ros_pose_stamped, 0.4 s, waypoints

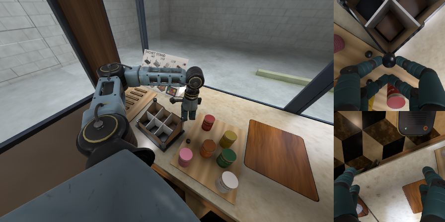R 342 -329 334, 0 0 -100, 0 100 0, 112, tips 19 -66 131, 19 66 131, -19 66 131, -19 -66 131. L 402 321 134, -1 0 -100, 55 83 0, 17, tips 19 16 130, 19 -17 130, -19 -6 128, -19 4 128. Base. Head 55 45. Camera 99 66 564, 40 58 -71, 82 -57 0
right_pose: {position: {x: 0.3422, y: -0.3292, z: 0.3336}, orientation: {x: 0.000, y: -1.000, z: -0.001, w: 0.001}}
right_gripper: {position: 0.1117}
right_thumb: {thumb_x: 0.0186, thumb_y: -0.0659, thumb_z: 0.1312}
right_index: {index_x: 0.0186, index_y: 0.0657, index_z: 0.1312}
right_middle: {middle_x: -0.0186, middle_y: 0.0657, middle_z: 0.1312}
right_ring: {ring_x: -0.0186, ring_y: -0.0657, ring_z: 0.1312}
left_pose: {position: {x: 0.4019, y: 0.3215, z: 0.1344}, orientation: {x: -0.287, y: -0.958, z: -0.001, w: 0.004}}
left_gripper: {position: 0.0169}
left_thumb: {thumb_x: 0.0190, thumb_y: 0.0159, thumb_z: 0.1296}
left_index: {index_x: 0.0186, index_y: -0.0172, index_z: 0.1302}
left_middle: {middle_x: -0.0186, middle_y: -0.0061, middle_z: 0.1279}
left_ring: {ring_x: -0.0186, ring_y: 0.0039, ring_z: 0.1276}
base: {forward: 0.0000, left: 0.0000, turn_left: 0.000}
head: {pan: 0.961, tilt: 0.786}

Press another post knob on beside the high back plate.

right_pose: {position: {x: 0.3422, y: -0.3293, z: 0.3335}, orientation: {x: 0.000, y: -1.000, z: 0.000, w: 0.001}}
left_pose: {position: {x: 0.4014, y: 0.3208, z: 0.1242}, orientation: {x: -0.287, y: -0.958, z: 0.000, w: 0.003}}
left_gripper: {position: 0.0019}
left_thumb: {thumb_x: 0.0189, thumb_y: -0.0047, thumb_z: 0.1200}
left_index: {index_x: 0.0186, index_y: 0.0152, index_z: 0.1125}
left_middle: {middle_x: -0.0186, middle_y: 0.0179, middle_z: 0.1120}
left_ring: {ring_x: -0.0186, ring_y: -0.0196, ring_z: 0.1117}
base: {forward: -0.0001, left: 0.0001, turn_left: 0.000}
